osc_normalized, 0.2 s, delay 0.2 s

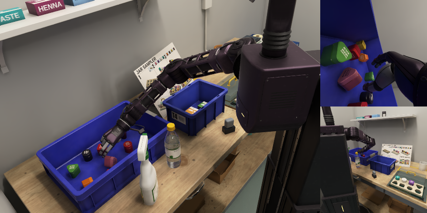R 620 -168 88, 59 8 -80, 33 88 33, 55, tips 12 5 104, 20 73 105, 5 73 105, -8 34 55, -18 33 50. Base. Camera 342 633 846, 3 -82 -57, -100 2 -9

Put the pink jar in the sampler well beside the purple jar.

[-0.003, -0.003, -0.014, 0.000, 0.000, 0.000, -0.38, 0.000, 0.000, 0.000, 0.000, 0.000, 0.000, 0.000, 0.000, 0.000, 0.000, 0.000, 0.000, 0.000, 0.000, 0.000, 0.000, 0.000, 0.000]
